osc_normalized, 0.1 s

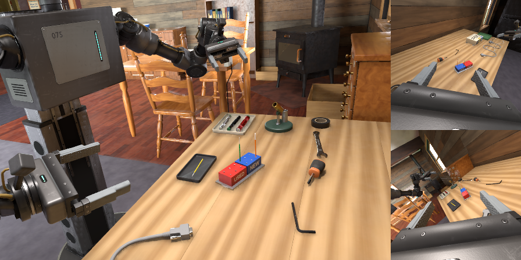R 562 -318 198, 31 95 -7, 90 -31 -31, 110. L 534 266 259, 65 -68 -34, -75 -65 -15, 88. Camera 968 -611 460, -52 75 -40, 84 53 -10

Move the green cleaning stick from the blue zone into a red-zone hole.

[0.000, 0.000, 0.000, 0.000, 0.000, 0.000, -1.00, 0.040, -0.080, -0.045, 0.056, 0.075, 0.019, -0.39]
